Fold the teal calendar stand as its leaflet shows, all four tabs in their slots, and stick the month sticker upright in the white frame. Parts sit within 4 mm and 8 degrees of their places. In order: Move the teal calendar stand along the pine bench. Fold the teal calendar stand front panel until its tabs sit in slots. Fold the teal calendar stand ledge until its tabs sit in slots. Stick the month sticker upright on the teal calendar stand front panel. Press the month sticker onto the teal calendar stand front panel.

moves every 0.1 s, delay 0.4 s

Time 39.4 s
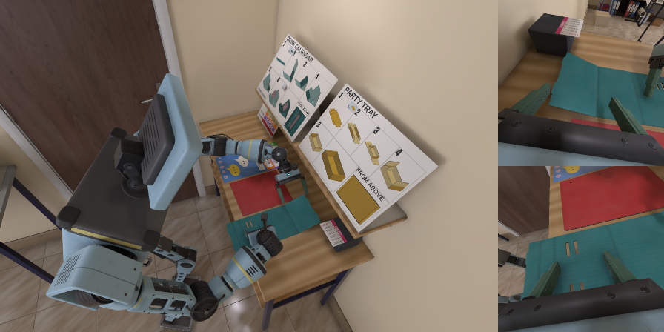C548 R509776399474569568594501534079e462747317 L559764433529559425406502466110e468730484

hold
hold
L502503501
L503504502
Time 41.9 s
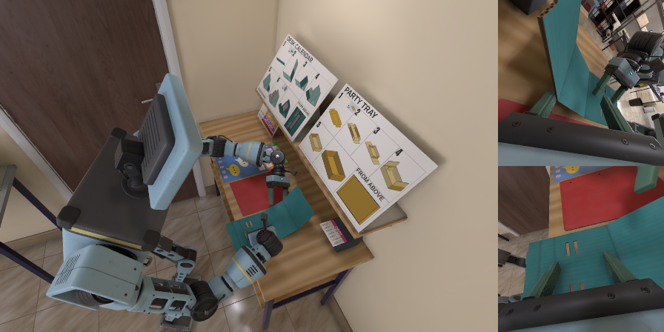C548 R509776399474569568594501534079e462747317 L533763423497553415420447470062e461732490

L489501495503501492500
L497501499
hold
hold
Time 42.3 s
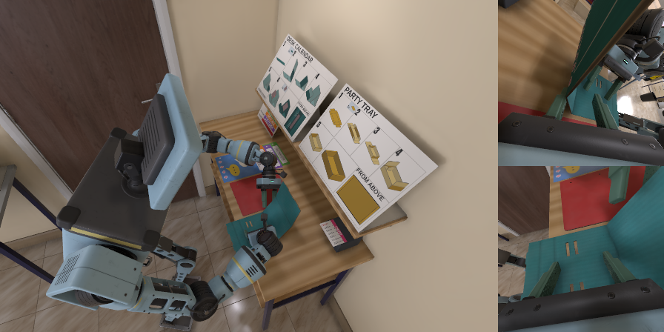C548 R509776399474569568594501534079e462747317 L524762418503560420414460468044e453731496

hold
L500505500500500499491
L499510500501500497483
L497513499501500496500
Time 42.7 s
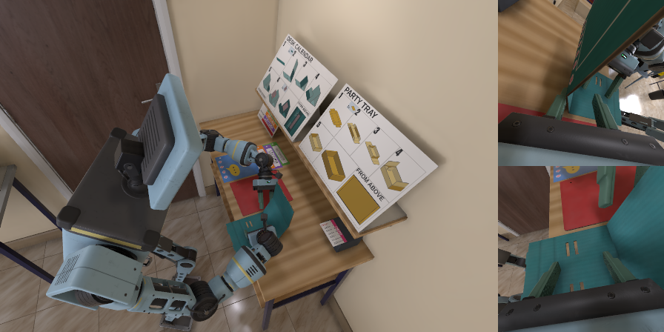C548 R509776399474569568594501534079e462747317 L523762418504560420413463468044e452730497

L497512499501500496486
L500510500502500496500
L502508501502500497494
L503505501501500498500
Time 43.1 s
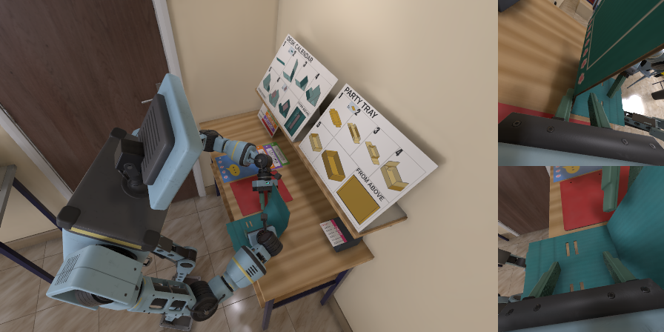C548 R509776399474569568594501534079e462747317 L522764418506561421412466467028e451731497

L503504501501500500493
L503504501
L502503501500501501500
hold
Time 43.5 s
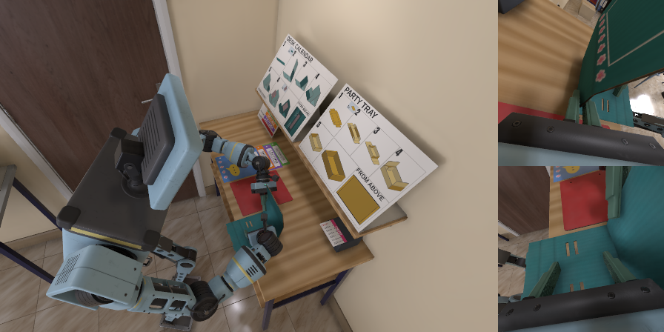C548 R509776399474569568594501534079e462747317 L522767418511562422410472466007e449731498

R501514500497502499492
R501503497
R502489492498502499477
R506477483499501500500 L500503500501500498500
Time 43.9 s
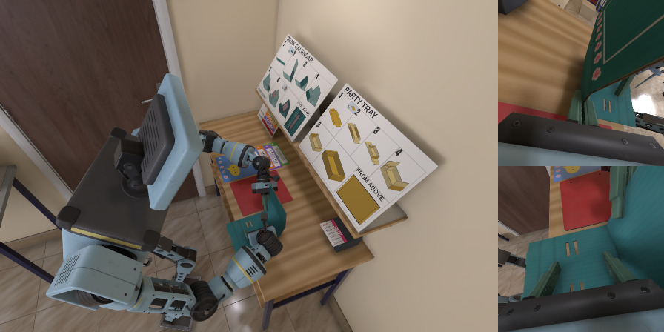C548 R509776399474569568594501534079e462747317 L523768418510562422410473466002e450732497

R510469474501500500482 L499502500502500495500
R513470467502500501500 L499502500503500494500
R514471465503500501480 L499502500502500495500
R516470468503500501500 L498502500502500494500
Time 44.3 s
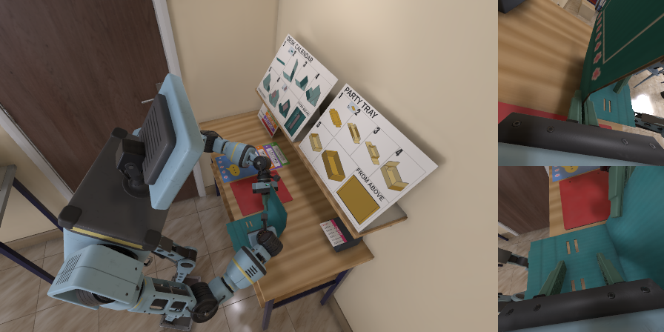C548 R510771395475570567594502533056e462747315 L523768418510562422410472466002e450732497

R517470472502500501489 L498502500503500493500
R518468480502500501500 L498502499504500492500
R518467487502500502494 L497503499504500491500
R519466494e519475500 L496502499504500490500
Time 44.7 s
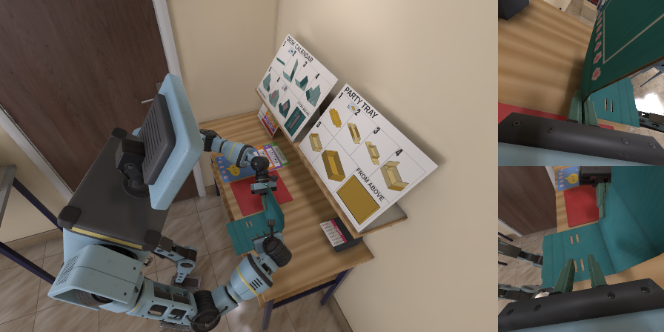C548 R515760382475567570594501533022e465744308 L523767418514563423408479466002e448731498

R519465500501500501493 L496502499504500490500
R520464504 L496503499504500489500
R518466505502500500500 L496503499505500489500
R511478503 L496503499505500489500
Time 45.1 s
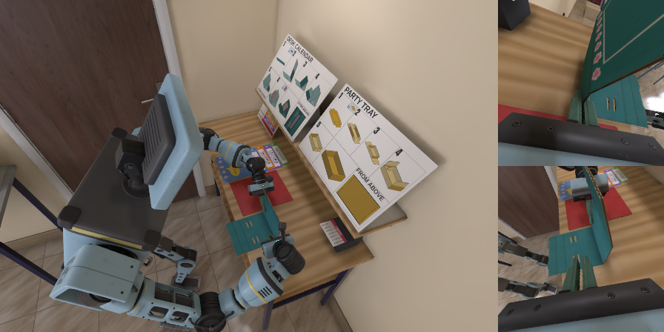C548 R524744374474565572594502533006e473734305 L522767417523564427407494465002e445730501

L496503499504500490500
R501500500 L497503500503500494500
hold
hold
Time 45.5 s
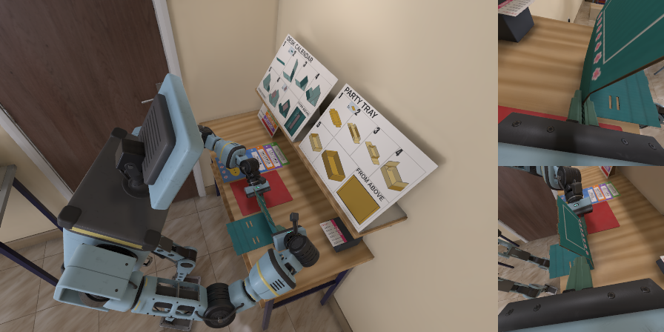C548 R531730376473563573594501533000e480723308 L520767417534564431407512465002e441729503

hold
hold
hold
hold
R500502500
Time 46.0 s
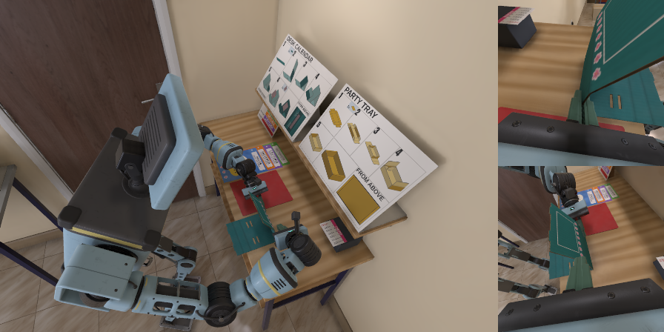C548 R531730376474563573594501533000e480723308 L519767417538563432408517465002e440728504

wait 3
R493499515 L501502500
R485499529500499500500
R481499534 L502502501
R481500530500499500500 L501502501
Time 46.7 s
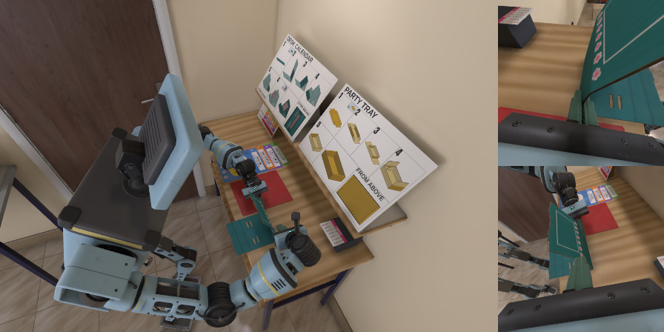C548 R531730376474563573594501533000e480724308 L519767417538563432408517465002e440728504

R479505518
R476510505
R475517495
R476521492501499501500
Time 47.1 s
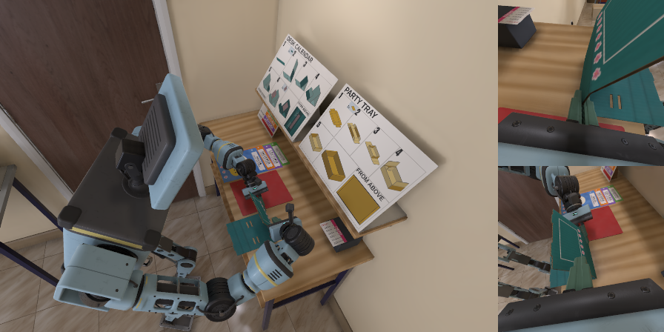C548 R526730385473563573594501534000e479726313 L519767417537564432408517465002e440729504

R480526493
R484529494 L501502501500499500500
R485530494
R486531494
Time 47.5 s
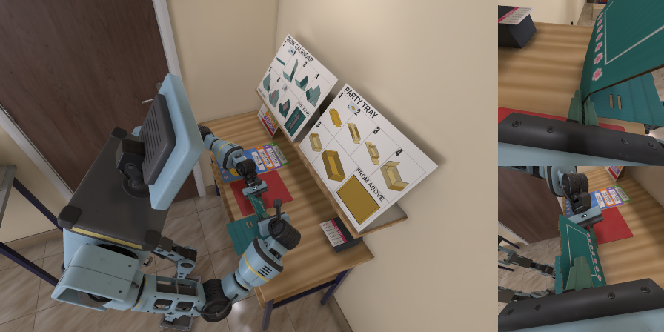C548 R515735388473563573594501534000e472736311 L519767417537563432408517465002e440729504

R492532497
R501532500
R509531504
R515528506
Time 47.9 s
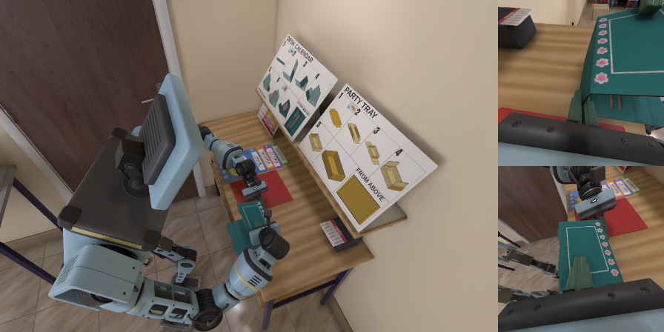C548 R508747386472563573594501535000e464745307 L519767417538563432408519466002e440729504

R514520505 L501502500501499499500
R509513503 L500502500502500497500
R505509502 L499502500502500496500
R504507501 L499502500502499496500
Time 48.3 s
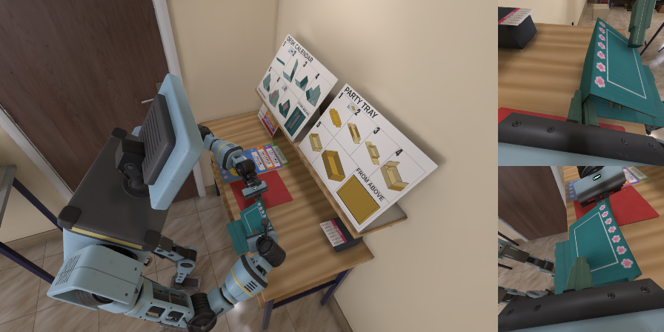C548 R509760386472562573594502535000e462747309 L519767417538563432408518465002e440729504

R503505501 L499502500501499497500
R502503501 L499502500501500498500
hold
hold
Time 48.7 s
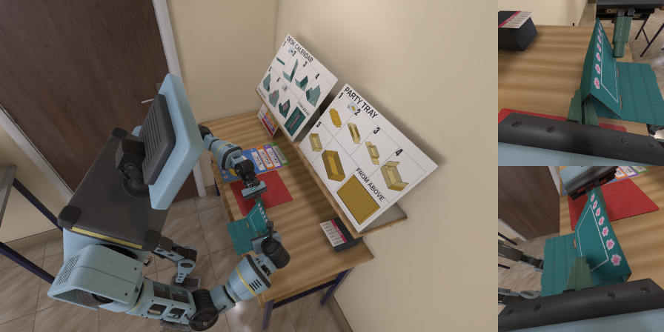C548 R512765387472562573594502535000e463746310 L519768416541563434409523466002e439729504

hold
R502501501
R502502501
L499502500501500498500
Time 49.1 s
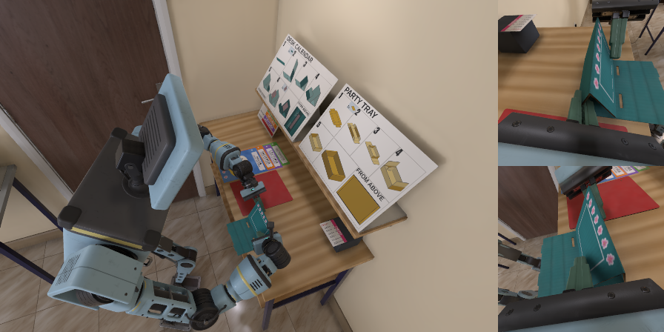C548 R513766387472563573594502535000e463746310 L519768416543562435410526466002e438729504

R500503500 L499503499502500497500
R499503500 L498503499502500497500
R499503500 L498503499501500497500
L498503499501500497500
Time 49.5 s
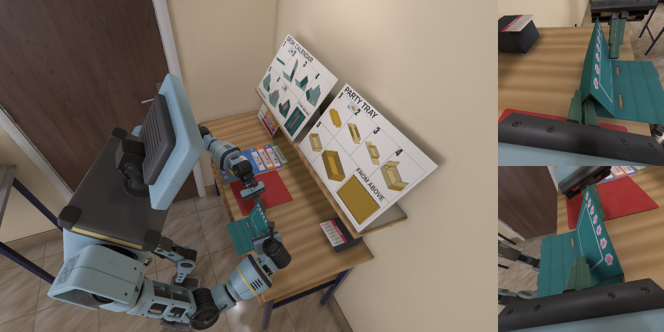C548 R513767388472563573594502535000e463746311 L519768416544562435410528466002e438729504

R499502500 L499503499501501497500
R499503500 L498504499501501497500
R499503500 L498504499502500496500
R500503500
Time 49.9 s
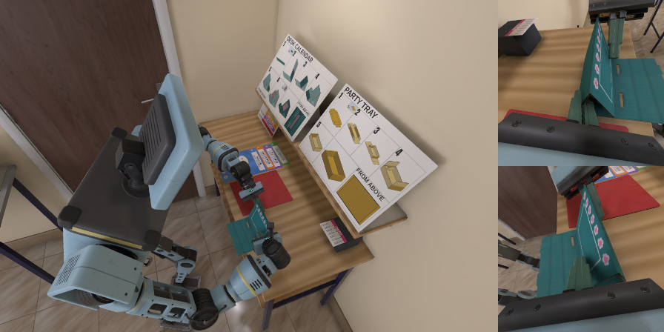C548 R513768388472563573594502535000e463746311 L518768416548561437412533466002e436729504

R499502500 L498504499501501498500
R496499498 L499504499
R492495497 L500503499500501501500
R491494497 L501502501500500503500
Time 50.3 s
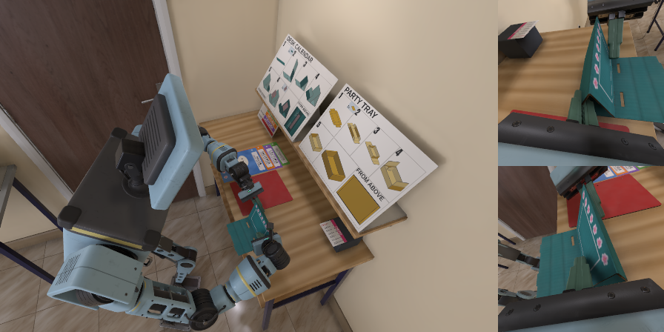C548 R512768387472563573594502535000e462747310 L518768416550560437413536466002e436730504

R492496497 L502501501499500504500
R495498498 L502501501499500504500
R497498499 L502501501499500504500
hold
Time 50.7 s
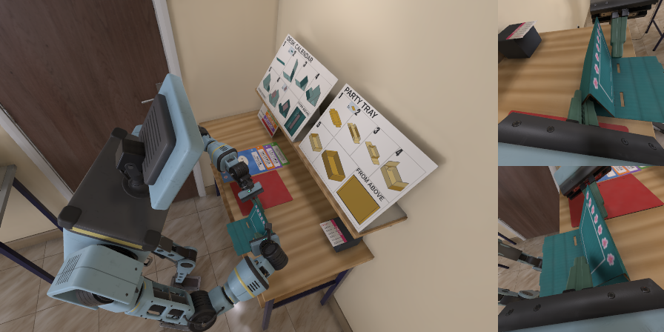C548 R509767386472563573594502535000e461748309 L518768416548561436412534467002e436730504

hold
hold
R492497499500500493514 L499502500501499498500
R484494498501500486523 L498502500502499495500
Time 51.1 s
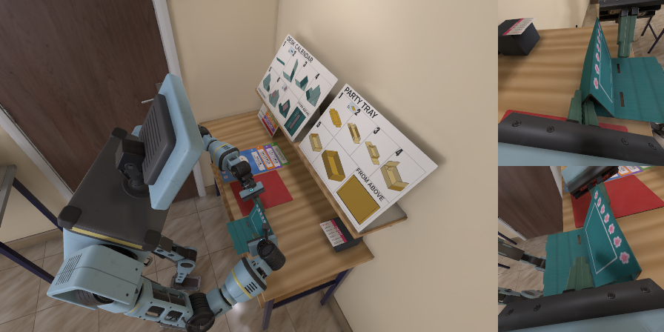C548 R508766386472563573594502535000e460749308 L518768416545562435411530466002e438729504

R480495498501501483500 L497502499
R480497500501502483515e478513482 L496502499
R480500503500502483500 L497502499
R480504505499503483504
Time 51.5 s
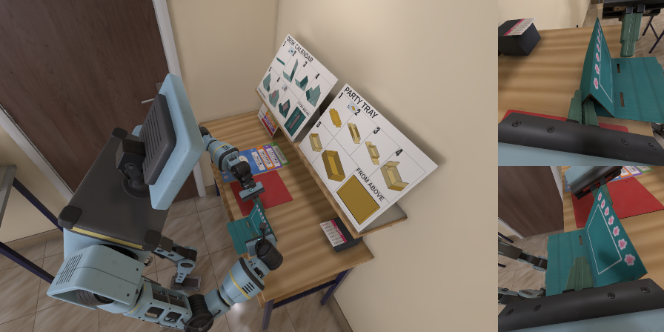C548 R505765385479565573594492535013e456752305 L518768416548561436412534466002e436729504

R480508508499504484500
R479510510498505484504
R479511510498505484500
R479511511498505484505
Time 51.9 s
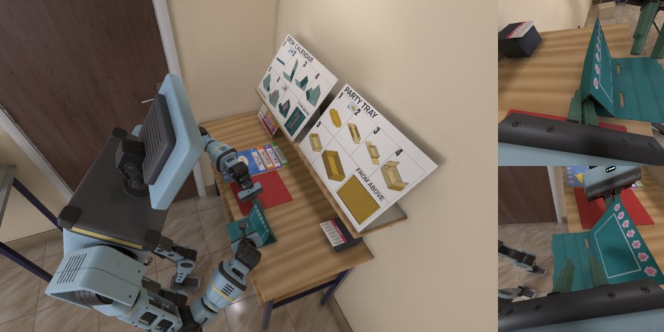C548 R496765386499569572590469531032e446757299 L517768416548560437413534466002e436730505

R479511511498505484500
R480511511498505484504
R480511510498505484500
R481509509498505485500
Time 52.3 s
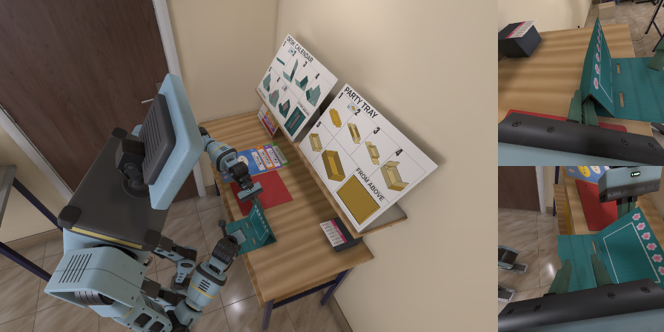C548 R487770390520570569582449527041e434763297 L517768416548560437413534466002e436730505

R488505506499503490500
hold
R500501500
hold
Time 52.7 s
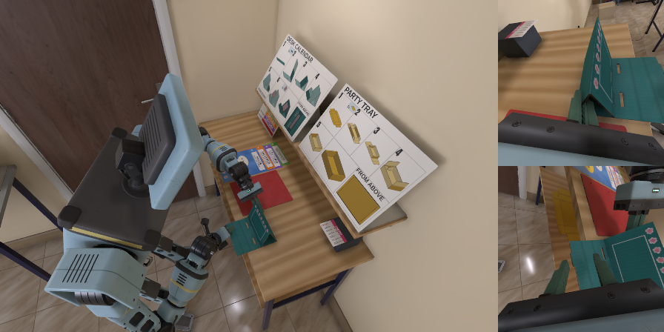C548 R480774394539566565571434524045e423766298 L517768416548560437413534466002e436730505

R501502500499500500497
R506506499499500500497
R511511498499500500496e509498497
R514513498498500500500
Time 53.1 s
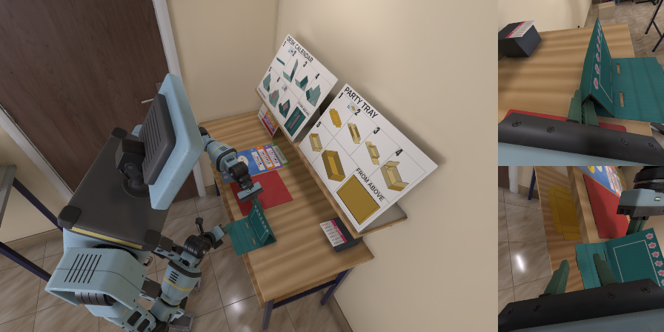C548 R477775395544564563568430524045e417767299 L517768416548560437412534466002e436729505

R513512500498500500492
R511508502
R509505502500500501497
R507502501497500507500
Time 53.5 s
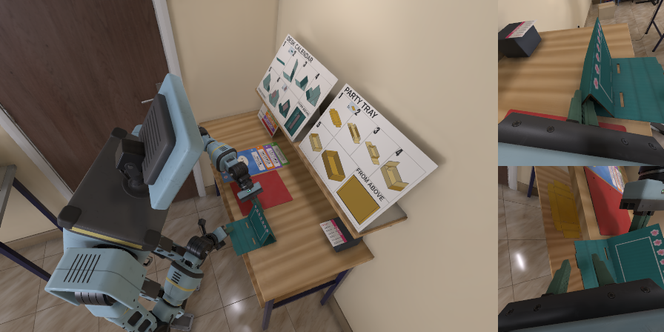C548 R481779395544565562567431525040e420767298 L517768416548560437412534466002e436730505

R505502501494500513500
R505501501493500515500
R505501501493500516496e525494516
R505502501493501516500e525493517
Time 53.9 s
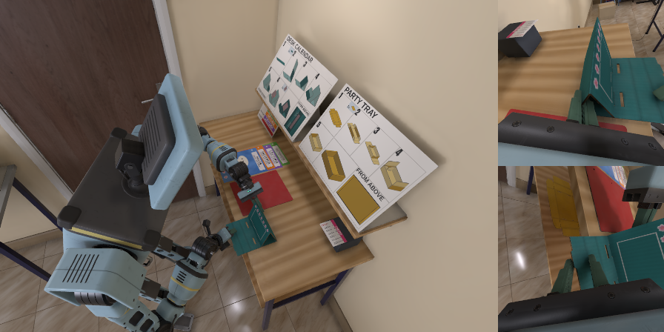C548 R484781395541568561570434527029e423766300 L517768416549560437413535466002e436730505

R505503501493501516495
R506503500493501516500
R506503500492501516492
R507503501492502516500 L497502497500502501500
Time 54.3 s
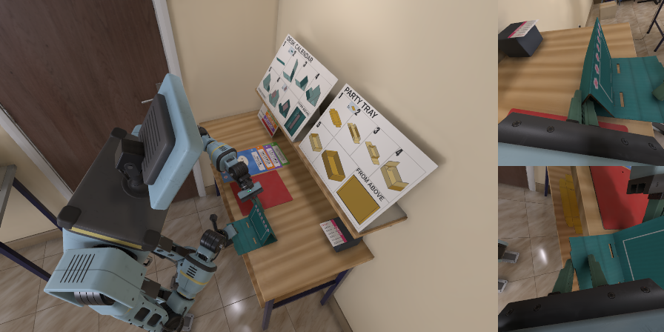C548 R484779395523580555583454532027e433764307 L518768416549560437413535465002e435730504

R506504500492502517495
R506505500493502516500
R506505500492501516492e519488516
R507506500492501516500e523485512
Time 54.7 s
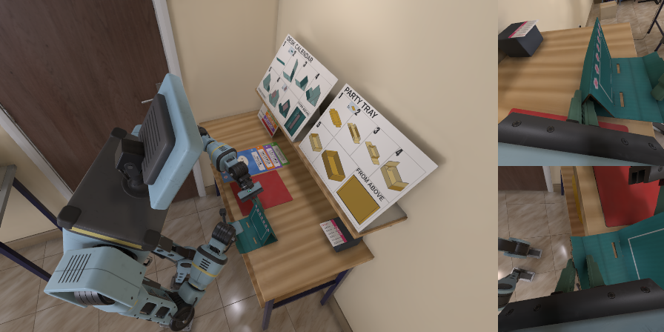C548 R485778396503588547591478536020e441761315 L518768416549560437413535465002e436730504

R505507499492501517496e525483508
R507507500492501516500e525481506
R505508499492501515500e522482506
R505508499494501509500e513488504
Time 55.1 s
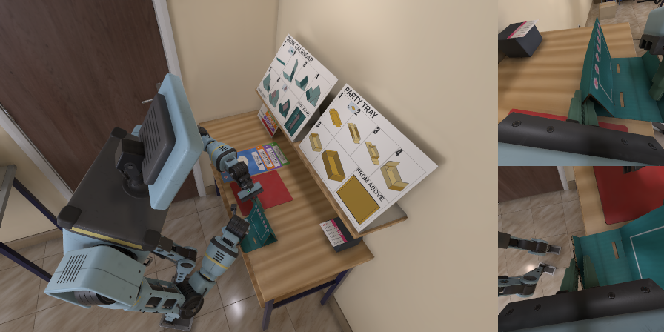C548 R486777397485590540593500537010e447757321 L518768416549561437413535466002e436730504

R504508498497501503500
R504508498
hold
R501501500500500500500 L501501500500500500500
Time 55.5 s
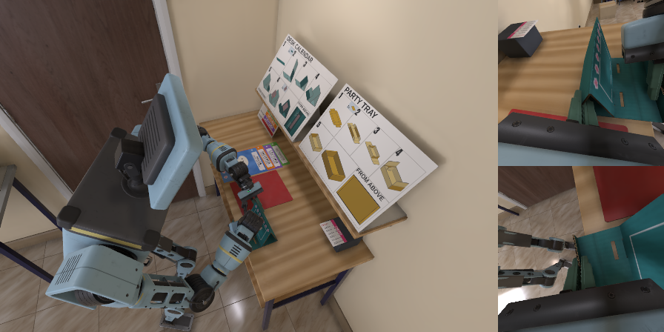C548 R487776397464588532590524536003e458748325 L518768416549560437413535466002e436730504

hold
hold
R501502500
hold
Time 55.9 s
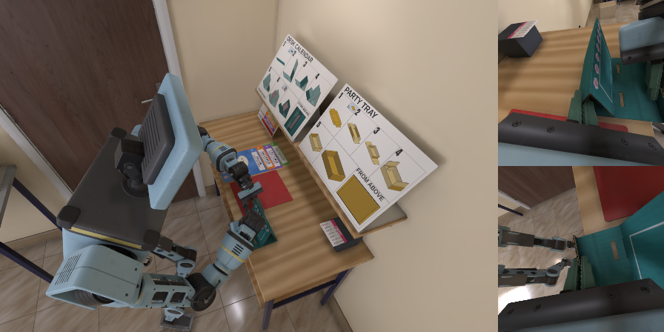C548 R487776397463587532590525536004e458748325 L518768416549560437413535465002e436730504

R501504500 L499500499
R503508499498501500500e503498496 L497500498500501501500
R504510498e504497495 L496501498499502501500
R504510498498501499500
L496502498
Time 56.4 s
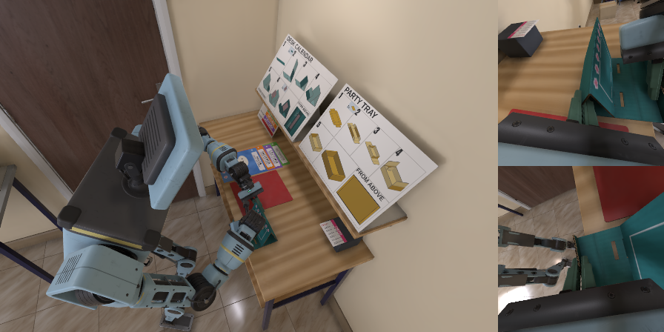C548 R487776397463587532590525536004e458748325 L518768416550560437413535465002e436730504

hold
hold
R502509498501501492507e498505486
R501509498504501485513e496508474
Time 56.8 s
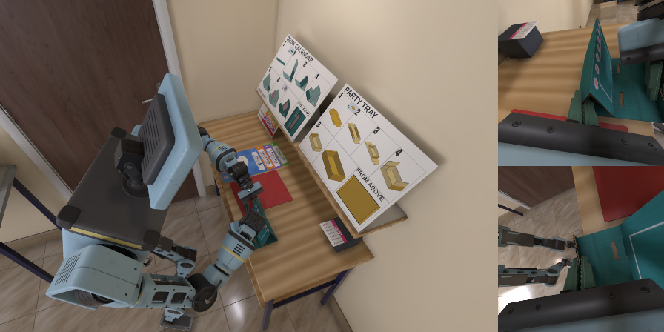C548 R487776397463587532590525536003e460747324 L518767416550560438413536465002e435730504

R501509498506501483500e492510473
R503509499506501482508 L496502497
R502507499506501482500
R501506499507500483506
R501505499507500483500
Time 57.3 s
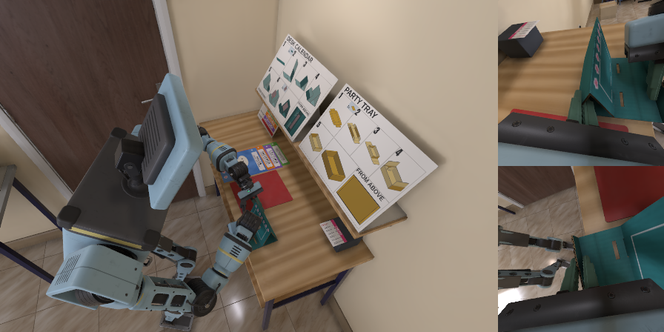C548 R487776397475590536593511536015e458750316 L518767416550560438413536465002e435730504

R501504500506500483507
R502503501506500482500
R502501502507500482506
R501499501508500483500
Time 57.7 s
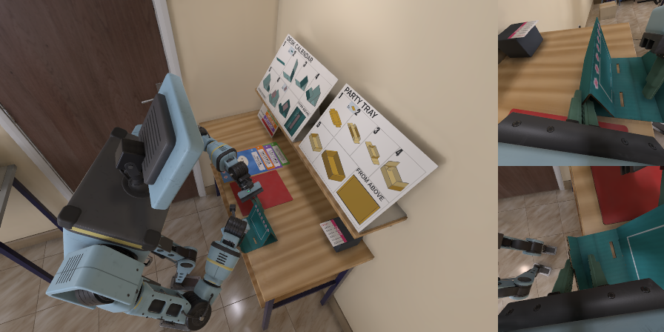C548 R487777397496590544593487535028e454753310 L518768416549560437413535465002e435730505

R501498501507500483506e485506483
R504496502507500483500
R506494504507499484503
R507490503506499486500
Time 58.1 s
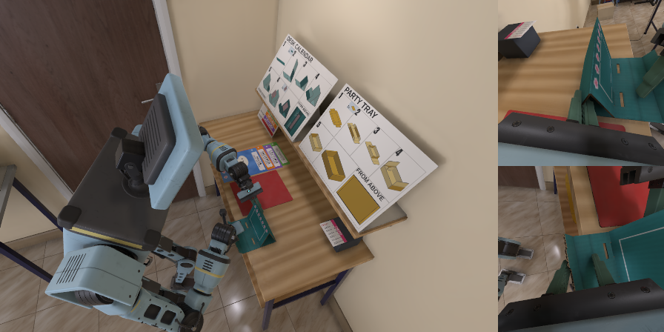C548 R488778397522582553585457532041e445758301 L517768416548560436412535467002e435729505

R506488503505500488500
R506487503503500492500
R506486503502500496500
R510486504
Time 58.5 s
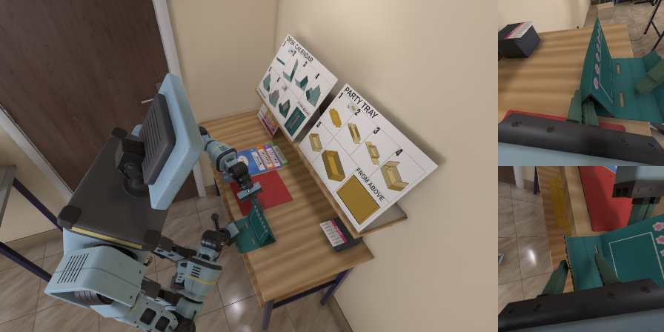C548 R490776398540569560571435528050e440760296 L517768416548560436412534467002e435729505

R513487506501500499503e513495506
R516488507502500498500e513494506
R517491507502501497491e510496506
R517497506502501496500
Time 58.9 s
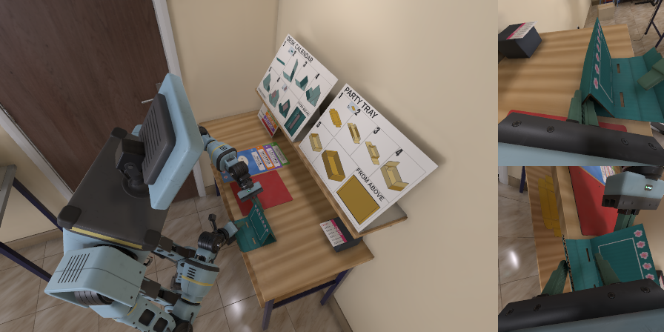C548 R492772398546564562565428526051e441760297 L518767416548560436412534466002e436729505

R516501506502500496483
R511503504501500499500
R506504502499501502490
R505505501497501506500
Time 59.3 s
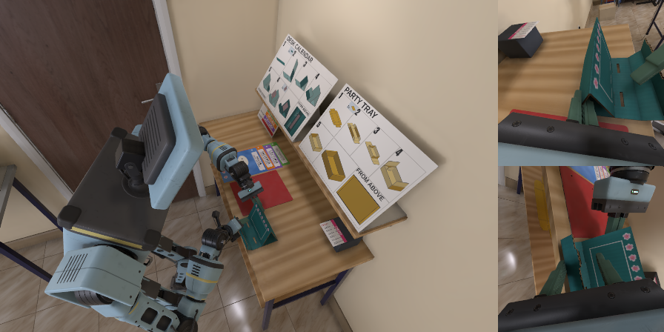C548 R497769400546563563564428525048e445758299 L518767417550560437413536465002e435729505

R508505502496501509490
R509505502495501510500
R508506502495501511500
R508506502495501511500e515491511
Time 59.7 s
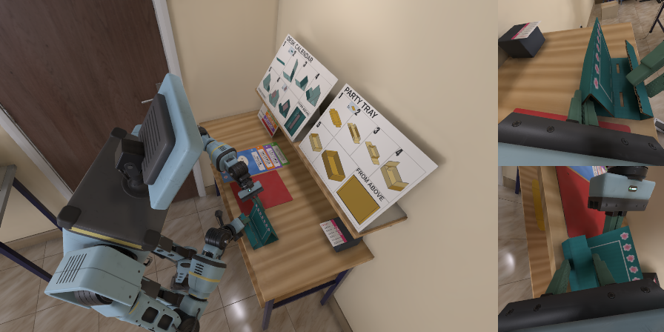C548 R498769401545564563565429525041e446758299 L518767417551560438414537465002e435729505

R508506502495501511490
R508506501495501511490
R509506501495501510500
R508506501496501509500
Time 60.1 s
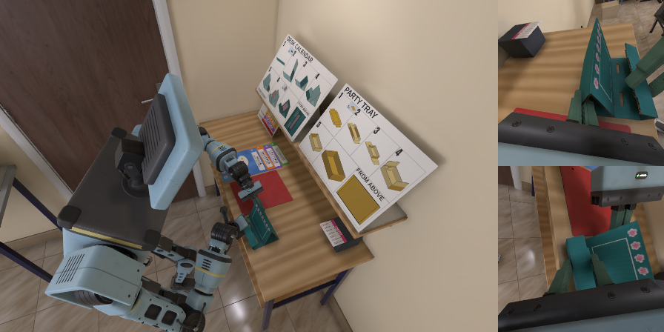C548 R498770401530576557578446531036e453754305 L519767417551560438414537465002e435730505

R507507500496501507500
R506507500496502507500
R505508499496502507490
R504509499495501508500
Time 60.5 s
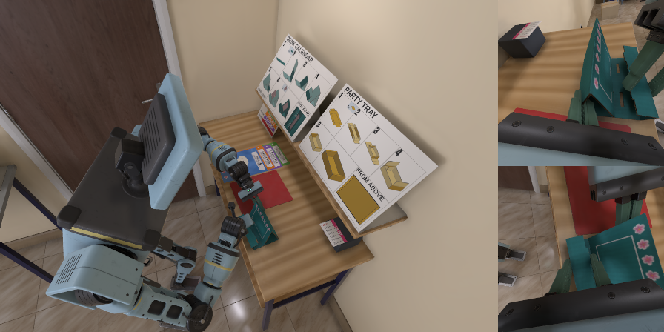C548 R498771401514585551587465534034e458750310 L519767417551560438414537465002e435730505

R502509498495501508500
R500509497496501505500
R499509497498501501500
R497509496501501493500
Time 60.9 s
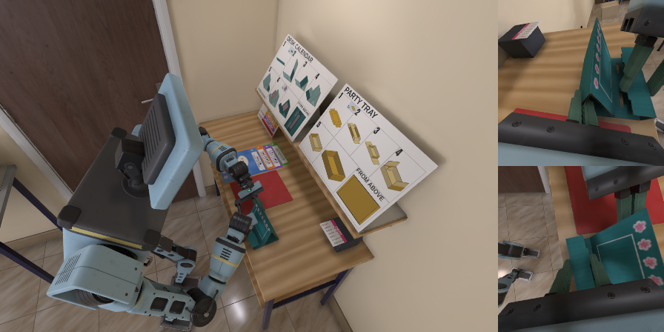C548 R499771401503588547591478536033e461748314 L519767417551560438414537465002e435730504

R496508496504501488500
R497508497502501490500
R500508498500500496500
R502507499e501499497
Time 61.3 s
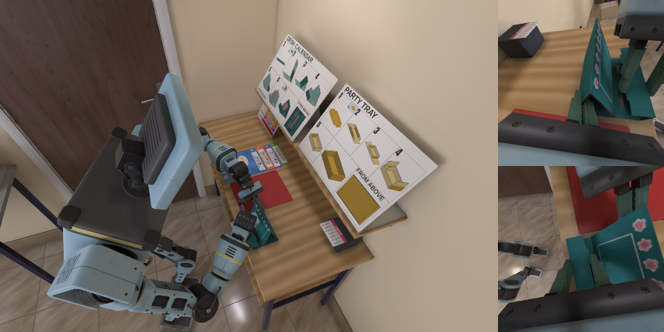C548 R498772401498589545592484536033e460748314 L518767417550560438414536465002e435730504

hold
hold
hold
R500503499502501494514
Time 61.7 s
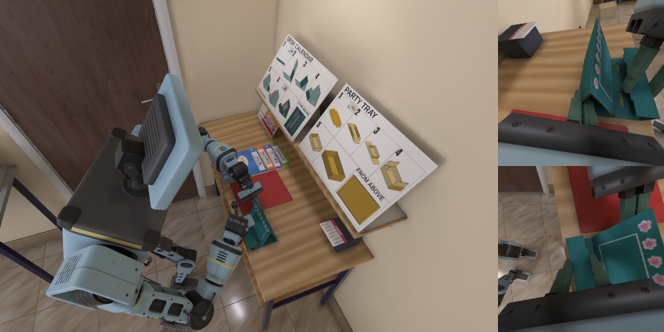C548 R497772400509587549590472534033e457751311 L518768416550560437413536466002e435730504

R499499498504501487512
R498497498506500483500
R497494499507500483500
R497494499507500484503
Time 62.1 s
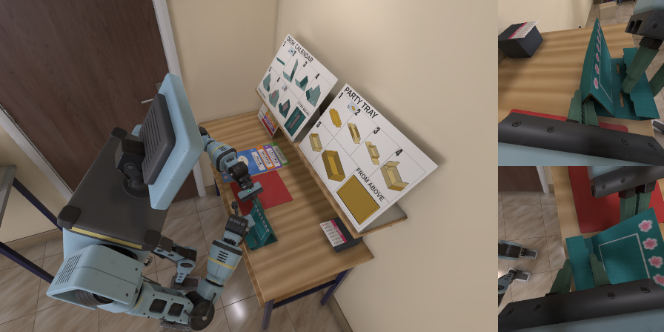C548 R497772401509587549589471535032e457751310 L518768416550560437413536465002e435730504

R496493500507500484507
R496493500507500483500e484508484
R496494499507500485500
R497496499504500491500
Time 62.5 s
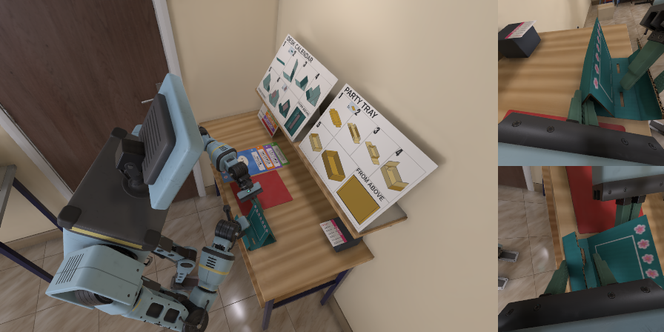C548 R496771400530577556580448530045e450755303 L517768416548560436412534466002e435729505

R499498500
R500499501500500499500
hold
hold
